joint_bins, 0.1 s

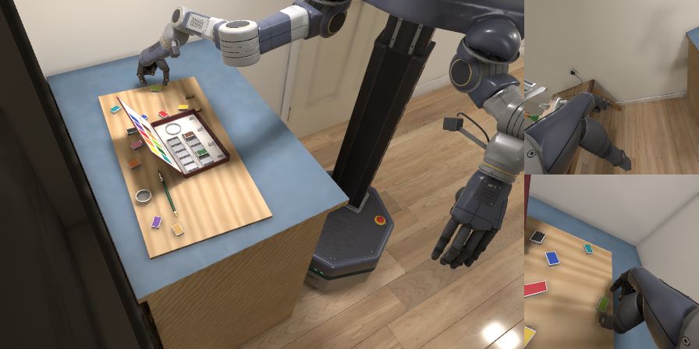R joints 21 92 107 92 -55 -56 -72, 321 -642 45, 0 0 -100, 55 -83 0, 30, tips 15 16 124, 15 78 125, 6 44 74, -10 40 66, -21 39 59. L joints 51 80 -50 95 60 -98 28, 537 280 247, 0 0 -100, -100 0 0, 96, tips 15 12 123, 21 -106 124, 4 -106 125, -13 -107 122, -28 -104 102. Torso joints 524. Base. Camera 1093 145 877, -58 -28 -76, -51 86 8

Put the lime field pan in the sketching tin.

128 127 128 128 129 128 128 76 128 130 128 128 126 128 128 128 128 128 128 128 128 128 128 128 128 128 128 128 128 128 255 128 128 128 128 128 128 128 128 128 128 128 128 128 128 128 128 128 128 128
